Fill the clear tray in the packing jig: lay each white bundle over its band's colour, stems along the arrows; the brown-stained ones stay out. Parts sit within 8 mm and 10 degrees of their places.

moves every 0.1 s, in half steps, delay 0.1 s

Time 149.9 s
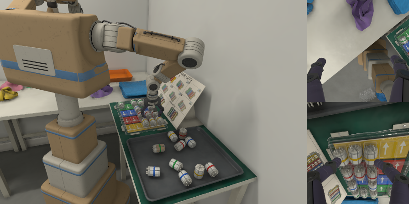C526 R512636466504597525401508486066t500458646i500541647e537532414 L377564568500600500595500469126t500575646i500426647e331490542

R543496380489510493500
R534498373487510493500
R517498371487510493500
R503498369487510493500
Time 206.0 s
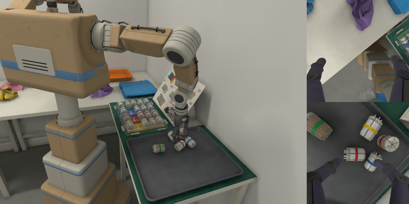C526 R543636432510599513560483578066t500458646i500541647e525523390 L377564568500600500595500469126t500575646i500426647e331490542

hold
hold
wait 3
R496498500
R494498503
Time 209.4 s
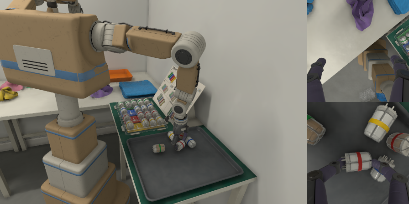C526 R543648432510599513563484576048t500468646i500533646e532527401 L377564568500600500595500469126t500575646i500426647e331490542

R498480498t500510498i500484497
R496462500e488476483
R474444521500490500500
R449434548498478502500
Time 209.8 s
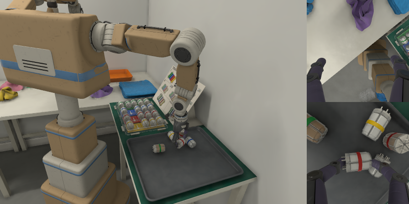C526 R540640435510599513559484579047t500468646i500532646e530523397 L377564568500600500595500469126t500575646i500426647e331490542

R428446571496468502500
R413470584494460503500
R406488593492456503500
R406494593492456503500
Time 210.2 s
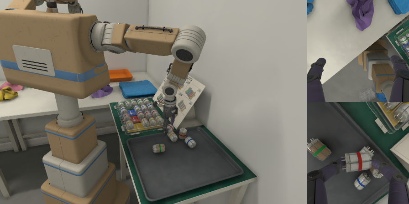C526 R522634454504599511533489594047t500468646i500532646e535526406 L377564568500600500595500469126t500575646i500426647e331490542

R406496591492458503500
R402496594494456503500
R404496592494458501500e505554667
R402498594492456501500e485542685
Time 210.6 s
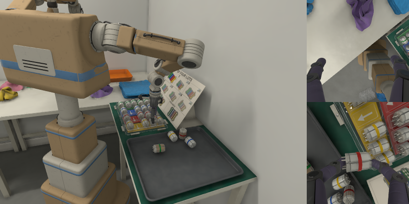C526 R503634471500600507505493600047t500468646i500532646e540539436 L377564568500600500595500469126t500575646i500426647e331490542

R406498593492456499500e461528684
R404498592492458499500e439518672
R412500579494464499500e435508638
R425504567496468498500e433496614
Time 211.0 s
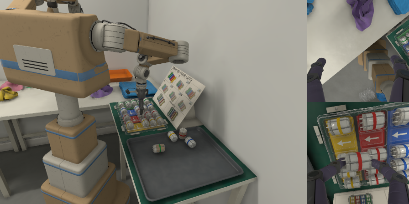C526 R485635491500600501475499597047t500468646i500532646e529543471 L377564568500600500595500469126t500575646i500426647e331489542

R449508544498476498500e448492576
R470510524500486500500
R487508510
hold
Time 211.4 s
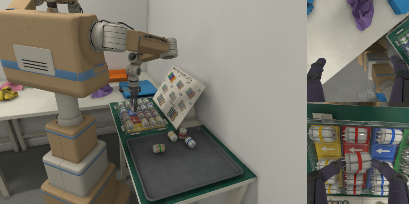C526 R477637498500600500464500593047t500468646i500532646e521543482 L377564568500600500595500469126t500575646i500426647e331489542

hold
hold
hold
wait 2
R502496496
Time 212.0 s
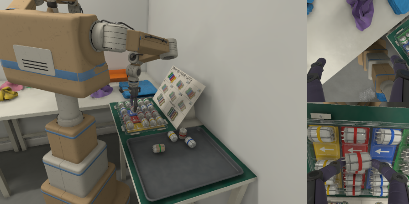C526 R477637498500600501464499593047t500468646i500532646e521543482 L377564568500600500595500469126t500575646i500426647e331489542

hold
hold
hold
R498508498
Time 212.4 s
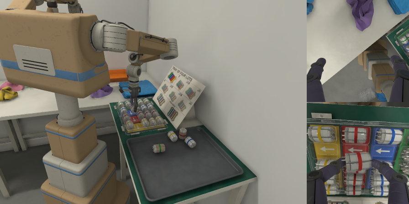C526 R477637498500600501464499593047t500468646i500532646e522543481 L377564568500600500595500469126t500575646i500426647e331489542

R498518498
R500528498
R500534498500500500500
R500532498
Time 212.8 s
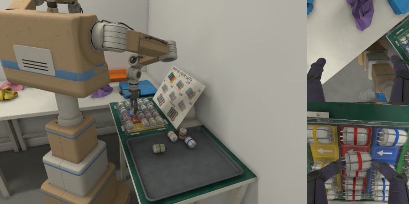C526 R477644498500600500464500593047t500468646i500532646e521547481 L377564568500600500595500469126t500575646i500426647e331489542

R498522498
R498514498
R498508498500500500500
hold
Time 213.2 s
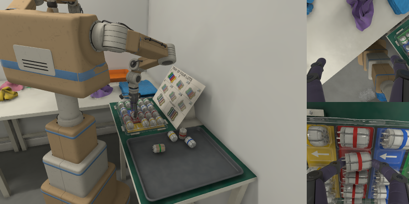C526 R477648498500600500464500593047t500468646i500532646e520550481 L377564568500600500595500469126t500575646i500426647e331489542

hold
hold
R501498494t500505499i500492499
R501498492t500501500i500499500
R503496490t500498500i500502500
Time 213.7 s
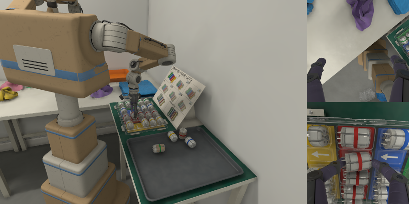C526 R478648497500600500464500593049t500468646i500534647e520550480 L377564568500600500595500469126t500575646i500426647e331489542

R503496490t500495500i500504500
R501496492t500491500i500508500
R501490494t500492500
R502474496i500504500
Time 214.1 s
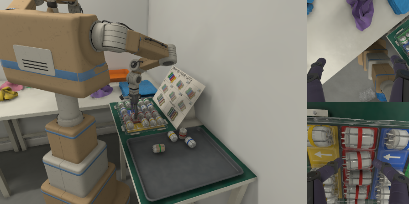C526 R478647495500600500464500593063t500460646i500540647e521549479 L377564568500600500595500469126t500575646i500426647e331489542

R509460493500506498500t500499500
R539454471500522496500
R573454449502540496500e553460438
R591468435501550494500
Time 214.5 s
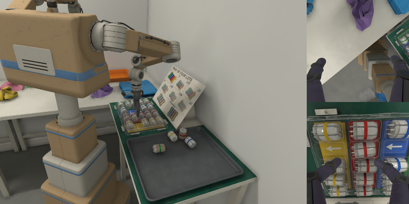C526 R487638490502600501479500598066t500459646i500541647e528543472 L377564568500600500595500469126t500575646i500426647e331489542

R602482426501556492500
R604494426499558492500
R604498428497558492500
R602498428497556492500
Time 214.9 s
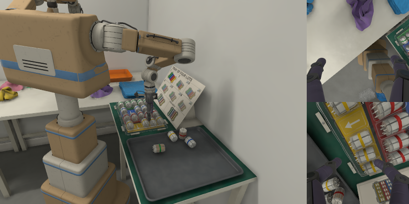C526 R510636474507600498522500598066t500459646i500541647e539538446 L377564568500600500595500469126t500575646i500426647e331489542

R604496428497558490500
R603496430497556490500
R603498430495556493500
R603498430495556493500
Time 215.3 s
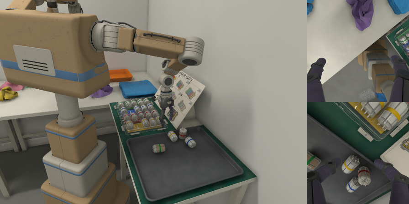C526 R536636456510599490565501576066t500459646i500541647e540533425 L377564568500600500595500469126t500575646i500426647e331489542

R601496432495556493500
R589496437495550494500
R571496450495540494500
R550496464496528496500
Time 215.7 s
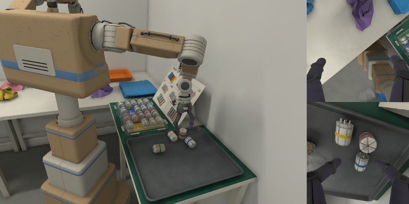C526 R553636445509598484586500551066t500459646i500541647e538531417 L377564568500600500595500469126t500575646i500426647e331490542

R530496478498516498500
R511496491
R502496496500502498500
R498496498
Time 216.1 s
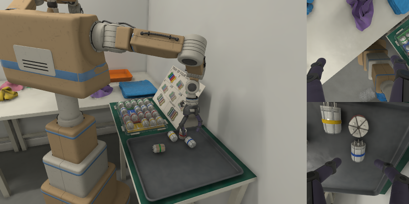C526 R557636442508598482590500545066t500459646i500541647e538531417 L377564568500600500595500469126t500575646i500426647e331490542

hold
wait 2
R496498500
hold
hold
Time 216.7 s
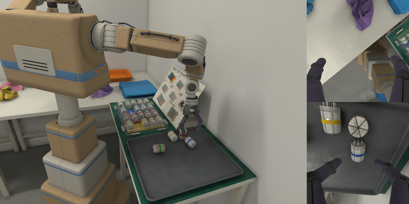C526 R557636442509598482590500544066t500459646i500541647e538531417 L377564568500600500595500469126t500575646i500426647e331490542

hold
R496508498t500505501i500495500
R496520498
R498534498t500505500i500495500
R500542498t500501500i500499500
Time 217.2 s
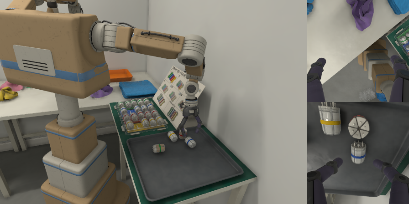C526 R557641442508598482590500544057t500464646i500537647e539532420 L377564568500600500595500469126t500575646i500426647e331490542

R498538496t500504499i500494499
R498530496t500502500i500497500
R498520498500500498500t500504499i500494499
R498510500t500501500i500499500e502506516
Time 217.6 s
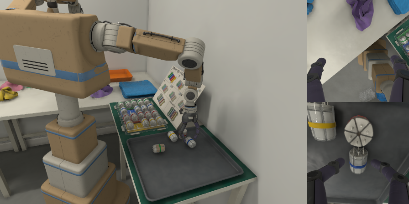C526 R557649442509598482590500544049t500467646i500533646e539536424 L377564568500600500595500469126t500575646i500426647e331490542

R498502498e501500510
Rt500499500i500502500e501500506
Rt500499500
hold
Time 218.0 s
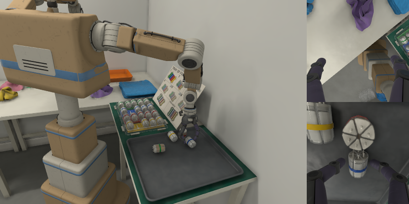C526 R557649442509598482590500544050t500467646i500533646e539536425 L377564568500600500595500469126t500575646i500426647e331489542

Rt500504500i500495500
Ri500496500
Rt500504500i500495500
Rt500504500i500496500
Rt500504500i500496500
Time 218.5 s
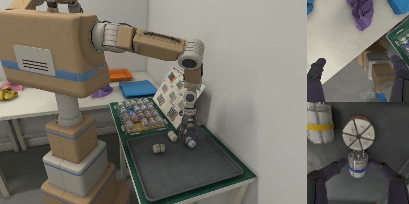C526 R557649442509598482590500544040t500471646i500528646e539536425 L377564568500600500595500469126t500575646i500426647e331489542

Rt500504500i500496500
Rt500504500i500496500
Rt500502499i500496499
Rt500507498i500489497
Rt500511496i500482494
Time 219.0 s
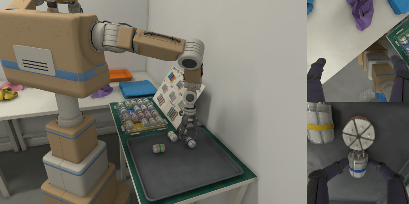C526 R557649442509598482590500544035t500474646i500526646e539536425 L377564568500600500595500469126t500575646i500426647e331489542

R498494498
R498478498500496500500t500512497i500483495
R498462500500486500500
R500458502500458500500
